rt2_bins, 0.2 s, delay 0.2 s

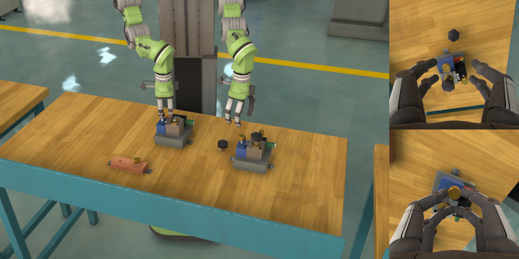R 374 -48 115, 0 0 -100, -99 -14 0, 17, tips 19 -16 146, 18 17 146, -18 5 141, -18 -4 141. L 476 232 173, 0 0 -100, -88 48 0, 64, tips 19 40 147, 18 -40 147, -18 -40 147, -18 40 147. Base. Camera 1732 171 991, -82 -7 -57, -7 100 -2

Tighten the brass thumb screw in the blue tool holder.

0 133 124 128 128 128 40 249 128 128 128 128 128 128 128 128 128 128 128 128 128 128 128 128 128 128 125 128 128 128 128 128 128 128 128 128 128 128 128 128 128 128
